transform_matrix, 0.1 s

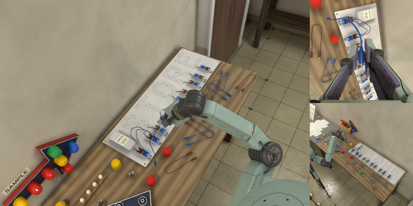R 634 -247 1156, 54 1 -84, 82 -22 53, 11. Base. Camera 240 278 2102, 40 -48 -78, -83 -55 -8
matrix: 0.183 0.820 0.543 0.634 0.975 -0.222 0.006 -0.247 0.125 0.528 -0.840 1.156; gripper: 0.011
base: 0.000 0.000 0.000

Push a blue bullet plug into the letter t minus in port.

matrix: 0.384 0.674 0.631 0.628 0.866 -0.500 0.008 -0.278 0.321 0.543 -0.776 1.161; gripper: 0.010
